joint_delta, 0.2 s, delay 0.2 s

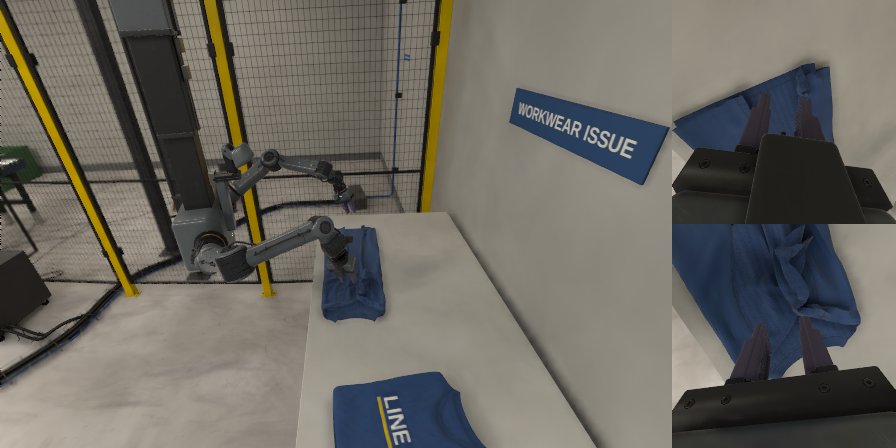R joints 138 58 -128 87 -73 29 -122, 556 -408 929, 28 24 -93, 86 -48 13, 35. L joints 126 13 -133 66 -54 31 -158, 701 159 916, 36 -7 -93, 74 -58 34, 31. Torso joints 170. Base. Camera 360 -1347 1713, 15 86 -49, 98 -19 -5

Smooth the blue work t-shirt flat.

R476456509498508466702505 L499500500500500500500500
